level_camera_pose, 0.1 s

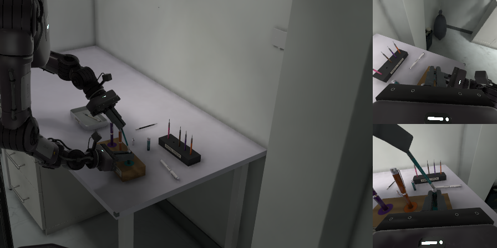R -146 923 1419, 82 21 53, 54 0 -84, 9. L -178 811 1439, 67 60 -44, -55 0 -83, 5. Base. Camera 998, 3 48 87, 100 -6 0
R464731605582521553554500416009 L456703610567560456445500417005 B500500500

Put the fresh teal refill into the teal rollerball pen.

R464731605582521553554501416000 L456703610565563457445500417000
